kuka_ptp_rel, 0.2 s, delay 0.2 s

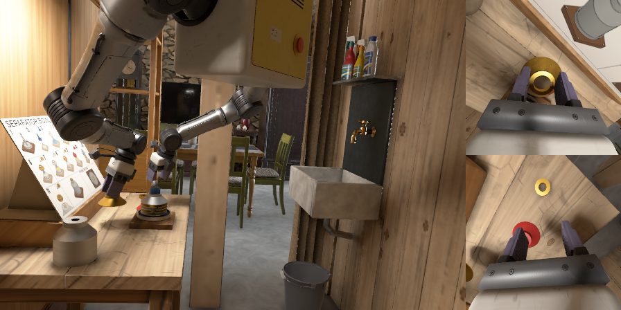R joints 50 42 -87 85 39 -52 -117, 542 -267 109, 38 -1 -93, -4 -100 0, 61. L joints 47 3 -85 68 34 -94 -41, 476 1 112, 13 36 -92, 94 -35 0, 45. Torso joints 582. Base. Camera -402 655 404, 54 -83 -14, -83 -55 7

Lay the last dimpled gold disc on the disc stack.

L: PTP_REL {A1 2.81, A2 2.24, A3 -3.58, A4 6.92, A5 -0.21, A6 3.21, A7 -11.03}
L: GRIP(34.7)
